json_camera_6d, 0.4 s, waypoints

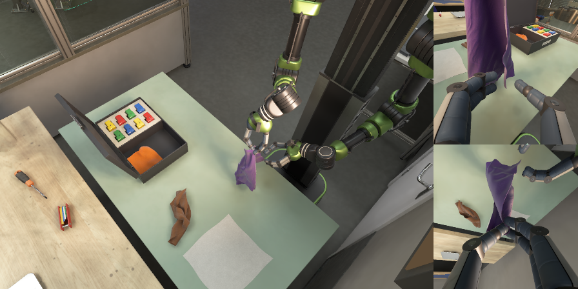R 142 16 1089, -10 81 57, 96 22 -15, 0, tips 0 -4 146, 12 6 148, -12 6 148. L 222 53 1237, -90 27 33, -5 -83 56, 29, tips 0 24 145, 12 -23 147, -12 -23 147. Base. Camera 2084, 3 -55 -83
{"right": {"position": [0.142, 0.016, 1.089], "rotation": [0.246, -0.536, 0.808, 0.964, 0.221, -0.147], "gripper": 0.000, "thumb": [0.000, -0.004, 0.146], "index": [0.012, 0.006, 0.148], "middle": [-0.012, 0.006, 0.148]}, "left": {"position": [0.222, 0.053, 1.237], "rotation": [-0.425, -0.487, -0.763, -0.045, -0.830, 0.555], "gripper": 0.029, "thumb": [0.000, 0.024, 0.145], "index": [0.012, -0.023, 0.147], "middle": [-0.012, -0.023, 0.147]}, "base": [0.000, 0.000, 0.000]}

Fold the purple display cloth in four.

{"right": {"position": [0.142, 0.016, 1.089], "rotation": [0.246, -0.536, 0.808, 0.964, 0.221, -0.147], "gripper": 0.000, "thumb": [0.000, 0.004, 0.142], "index": [0.012, -0.001, 0.145], "middle": [-0.012, -0.001, 0.145]}, "left": {"position": [0.191, 0.064, 1.248], "rotation": [-0.426, -0.485, -0.764, -0.048, -0.831, 0.554], "gripper": 0.029, "thumb": [0.000, 0.024, 0.145], "index": [0.012, -0.023, 0.147], "middle": [-0.012, -0.023, 0.147]}, "base": [0.000, 0.000, 0.000]}
